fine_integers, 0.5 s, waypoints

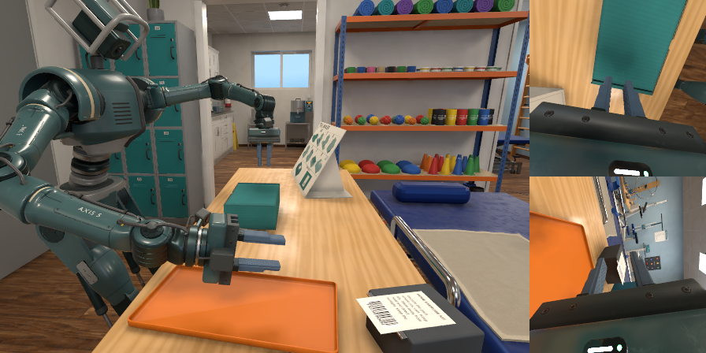R 624 -481 120, 96 24 -17, 17 0 99, 40. L 546 93 160, 1 -21 -98, -100 0 -1, 20. Base. Camera 656 -974 386, -10 96 -25, 100 10 -1
62427,-48123,12028,12246,15103,13136,3957,54644,9251,15982,21112,-21127,2345,1968,0,0,0

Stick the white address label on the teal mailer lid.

62431,-48174,11987,12248,15101,13140,3957,54573,9147,16030,21187,-21105,2255,1968,-338,-2710,240
